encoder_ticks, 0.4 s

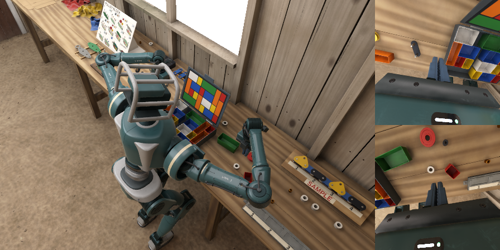R joints 122 76 -108 124 -77 97 -133, 351 -322 179, 0 -1 -100, 1 -100 1, 4. L joints 117 76 -104 124 -78 97 -132, 350 317 178, 0 0 -100, -1 -100 0, 3. Torso joints 380. Base. Camera -362 -667 1274, 44 47 -77, 73 -68 1
3435,2911,817,3457,1173,3148,533,4,3384,2916,869,3462,1165,3154,541,3,380,0,0,2048

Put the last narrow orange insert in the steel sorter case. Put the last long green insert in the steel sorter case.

3435,2911,817,3457,1172,3148,534,7,3384,2917,869,3461,1164,3153,540,6,380,-83,47,2044
